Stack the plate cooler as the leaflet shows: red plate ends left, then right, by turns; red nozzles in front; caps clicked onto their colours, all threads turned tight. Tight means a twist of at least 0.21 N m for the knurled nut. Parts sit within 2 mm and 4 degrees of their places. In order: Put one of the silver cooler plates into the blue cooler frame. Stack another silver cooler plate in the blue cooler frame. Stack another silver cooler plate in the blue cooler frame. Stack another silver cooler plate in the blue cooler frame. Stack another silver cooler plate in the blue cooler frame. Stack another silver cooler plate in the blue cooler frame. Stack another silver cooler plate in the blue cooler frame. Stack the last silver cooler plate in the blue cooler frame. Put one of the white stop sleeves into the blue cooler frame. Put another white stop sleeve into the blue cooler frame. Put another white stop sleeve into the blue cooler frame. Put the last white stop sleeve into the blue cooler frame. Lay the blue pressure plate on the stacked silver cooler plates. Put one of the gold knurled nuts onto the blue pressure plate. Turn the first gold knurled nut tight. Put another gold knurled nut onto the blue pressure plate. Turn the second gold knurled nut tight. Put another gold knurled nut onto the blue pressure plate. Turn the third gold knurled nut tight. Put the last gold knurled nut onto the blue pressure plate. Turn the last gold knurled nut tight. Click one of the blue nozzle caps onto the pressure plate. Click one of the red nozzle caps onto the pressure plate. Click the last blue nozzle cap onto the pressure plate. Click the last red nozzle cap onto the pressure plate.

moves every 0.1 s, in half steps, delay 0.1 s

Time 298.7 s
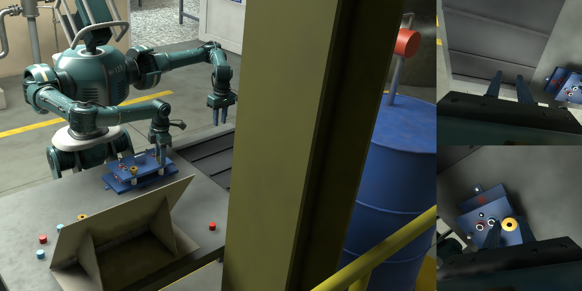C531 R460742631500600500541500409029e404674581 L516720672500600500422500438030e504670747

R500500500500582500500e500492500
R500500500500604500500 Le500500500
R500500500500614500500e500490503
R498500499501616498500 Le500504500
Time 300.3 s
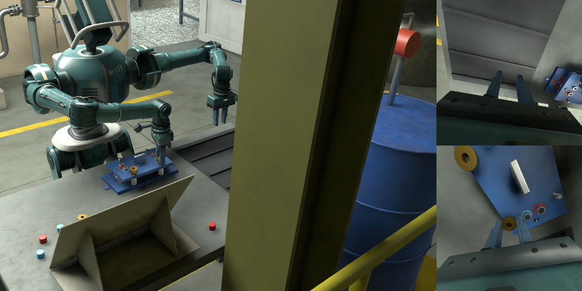C531 R460742631500600501494499600029e405670582 L516720672500600500422500438030e504670747

R498500499498616499500
R497500500498616499500
R497500500500618500500
R497500500500618500500
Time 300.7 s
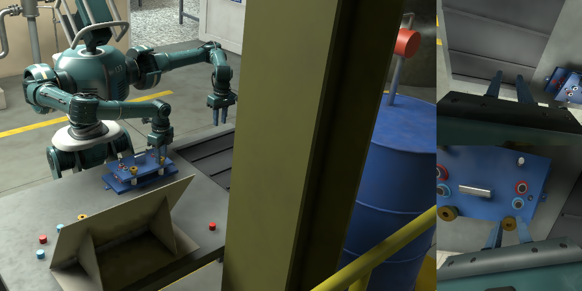C531 R460742631500600500565500576029e405667583 L516720672500600500422500438030e504670747

R499500502500616500500
R499500502500616500500
R499500502500618500500
R499500502500612500500
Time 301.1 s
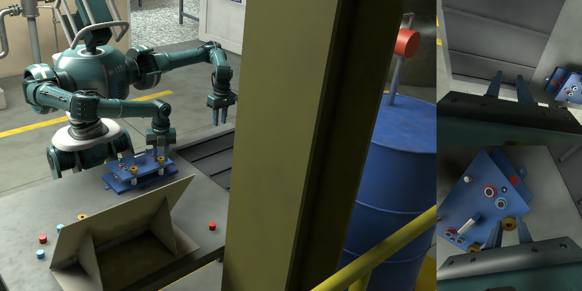C531 R460742631500600500599500487029e405665584 L516720672500600500421500438030e504670747

R499498502500588500500
R499498502500554500510
R499498502500504500509
R500498500500460500500
